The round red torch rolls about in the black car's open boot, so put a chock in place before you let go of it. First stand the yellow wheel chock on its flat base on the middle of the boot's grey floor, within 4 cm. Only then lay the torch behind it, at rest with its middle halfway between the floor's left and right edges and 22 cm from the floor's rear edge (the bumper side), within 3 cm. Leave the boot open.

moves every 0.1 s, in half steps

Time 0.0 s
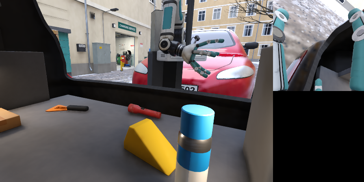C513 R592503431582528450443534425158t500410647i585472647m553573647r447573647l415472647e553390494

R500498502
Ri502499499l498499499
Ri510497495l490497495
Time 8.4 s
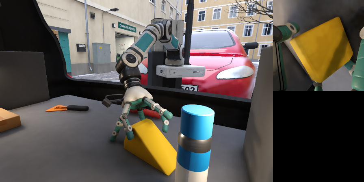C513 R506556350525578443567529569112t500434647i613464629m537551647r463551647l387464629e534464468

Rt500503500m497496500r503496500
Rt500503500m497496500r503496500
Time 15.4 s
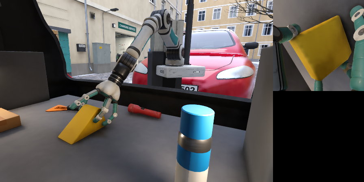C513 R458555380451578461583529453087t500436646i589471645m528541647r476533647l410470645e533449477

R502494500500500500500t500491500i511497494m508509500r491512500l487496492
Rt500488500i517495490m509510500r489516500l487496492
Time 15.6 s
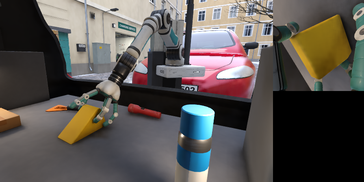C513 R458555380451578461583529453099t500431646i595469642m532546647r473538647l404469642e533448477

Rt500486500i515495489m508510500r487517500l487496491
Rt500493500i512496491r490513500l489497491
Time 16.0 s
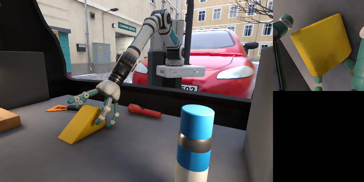C513 R458555380451578461583529453128t500420646i611464631m540556647r460555647l390465632e533449476

R500498504t500505501m501500500
R500500504t500504500i502499498
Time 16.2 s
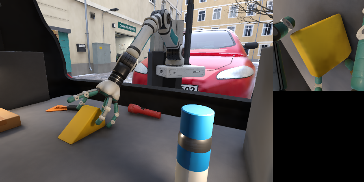C513 R458555380451578461583529453127t500424646i610464632m540556647r459556646l388464630e533449477

Rt500503500i502499498
Rt500503500
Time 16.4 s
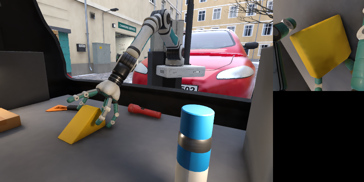C513 R458555381451578461583529453125t500426647i610464632m540556647r459556646l388463629e533449477

Rt500503500i503499497
Rt500503500
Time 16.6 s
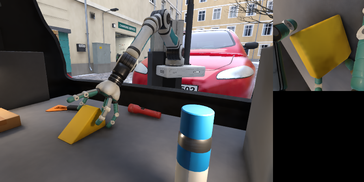C513 R458555381451578461583529453124t500429647i610464632m540556647r459556646l388463629e533449477

R505486507t500504500i503499497m498498500r502497500
R513468511t500506500m496495500r505494500
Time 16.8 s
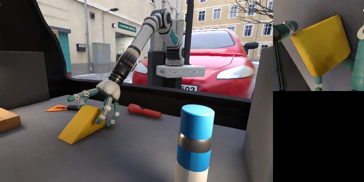C513 R458555381451578461583529453122t500430647i611464631m540555647r460556646l388463629e533448477

R528444521502496502500t500509500m494492500r506492500
R543426532504490502500t500503500m493491500r507491500
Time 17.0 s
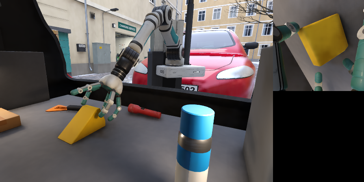C513 R462548384451578461584530455109t500436647i611464631m536550647r464550646l388463629e535443479

R558420546507480507500t500497500m493490500r507490500
R569428557513470509500m493490500r507490500
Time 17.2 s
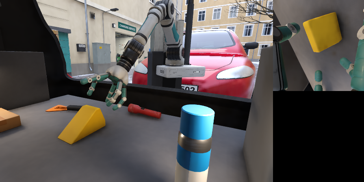C513 R468539389452578459586534463101t500433647i611464631m532544647r468544646l388463629e539434485

R577444559517462512500m493490500r507490500
R577462557519458514500t500506500m499499500r501499500
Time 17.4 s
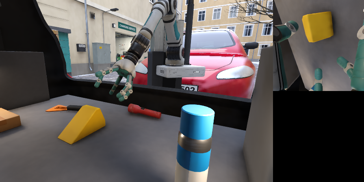C513 R476534395454578457589540478094t500431647i611464631m528539647r472538646l388463629e544425491

R573480555521454516500t500515500i500501500m497496499r503496499l503501503
R569492553519454516500t500506500i502500498m499498500r501498500l499500500
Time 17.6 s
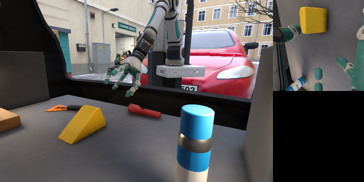C513 R484532401457578455588547497086t500441647i609465632m528538646r472538646l389463630e548420497

R565500552518454518500t500504500m498497500r502497500
R562506550516454518500t500503500
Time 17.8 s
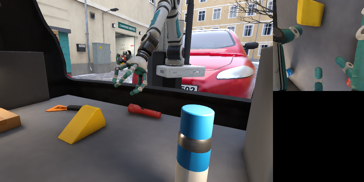C513 R491532406459578453584553515084t500441647i609465633m527537647r473536646l387463629e551416502

R560510546517456516500t500508500
R558514544517456516500t500510500
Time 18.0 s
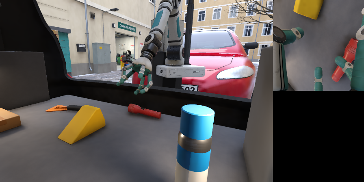C513 R497533411462579451576556531080t500446647i609465633m526536647r474536646l387463629e554413505

R555516539515460515500t500511500
R545516534513466513500t500503499m497496499r503497499l501500501
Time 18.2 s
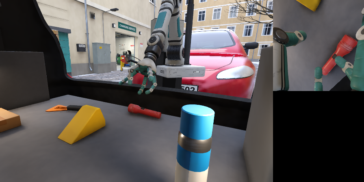C513 R502535415465579450568558545075t500452647i609465633m526536647r474536646l387463629e556412508

R537516530511470511500t500501500m500499500r500500501l501500500
R534518527509472509500t500502500
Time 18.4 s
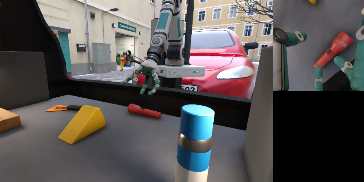C513 R506537418467580450560559554073t500452646i609465633m525534646r475535646l388463630e557411510

R532520523509474509500t500505500m499498500r501498500
R530526521509472509500t500501500m500501500r499500500
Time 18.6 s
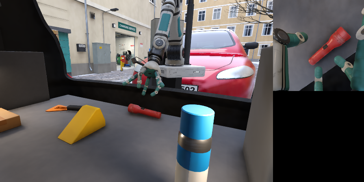C513 R510539420469581450552558562071t500455647i609465633m525534646r475535647l391464633e557410510

R530532519511472509500t500501500r500500499
R521538512510476505500t500501500r499501500
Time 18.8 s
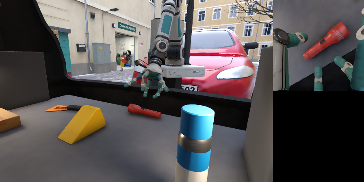C513 R513543422472582451544557570072t500455647i609465633m525535646r474535646l392464633e557411509

R510538503508484501500
R502528498l494498494
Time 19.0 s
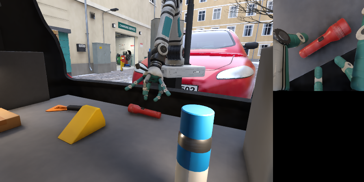C513 R514547422474584452541554573072t500456646i609465633m525535646r474535646l392464633e556412507

R500510500500498500500
R500500502500498500500l496499496
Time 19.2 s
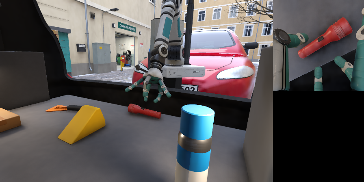C513 R514548422474584452541554574072t500456646i609465633m525535646r474535646l390464632e556413506

Rl496499496
hold
Rl496499496
hold
R500498500
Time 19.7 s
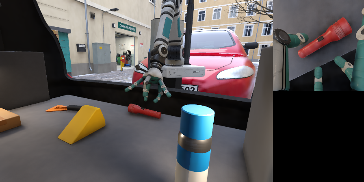C513 R514548422474584452540554574072t500456646i609465633m525535646r474535646l390464632e556413506

R500498498
hold
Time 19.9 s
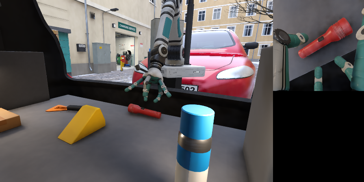C513 R514548421474584452540554574072t500456646i609465633m525535646r474535646l390464632e555413506

hold
R498516496500502500500t500501500m500499500r501500500l497499497
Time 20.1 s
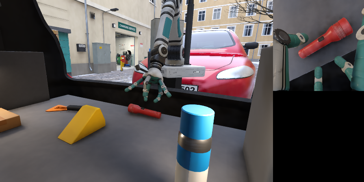C513 R513548421474584452540554574072t500456646i609465633m525535646r474535646l390464632e555413505

R497536490t500504500m498497500r503497500
R494554483500502500500t500505500m497496500r503496500
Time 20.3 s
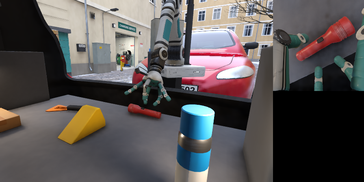C513 R513553420474584453541554574068t500458646i609465633m525534646r476534646l390464632e554415502

R490558481498502500500t500505500
R490548483t500505500m497496500r503496500
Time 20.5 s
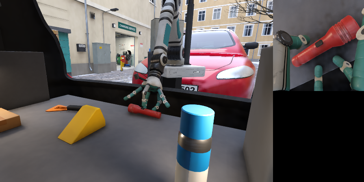C513 R512560418474584453542554573062t500462646i609465633m523532646r477532646l390464632e552419496

R493532485t500505500m497496500r503496500
R497516494t500505500m497496500r503496500
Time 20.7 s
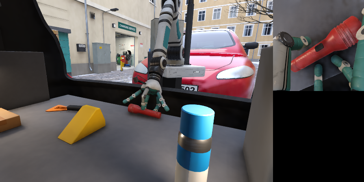C513 R511562416474584453542554573053t500465646i609465633m521527646r480527646l390464632e550422493

R500510500t500505500m498498501r502497501
Rt500505500m498499501r502499501
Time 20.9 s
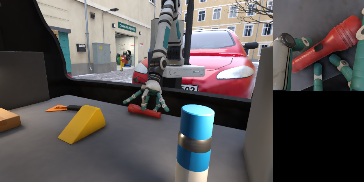C513 R511562416474584453542554573046t500468646i609465633m519524645r481524645l390464632e550422493

R500506500t500505500m498499501r502499501
R500506500t500505500m497499501r503499501
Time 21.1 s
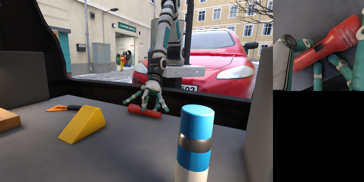C513 R511563416474584453542554573041t500471646i609465632m518522645r482522645l390464632e550422492

R500506500t500505500m498499501r502499501
R500506500t500505500m498500501r502499501
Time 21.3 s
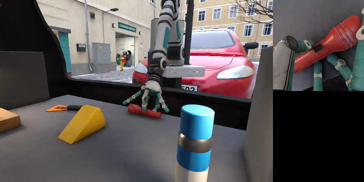C513 R511563416474584453542554573035t500474647i609465632m516520645r484520645l390464632e550423492

R500506500t500500501m498500501r502499501
R500506502t500499500m498500502r502499502
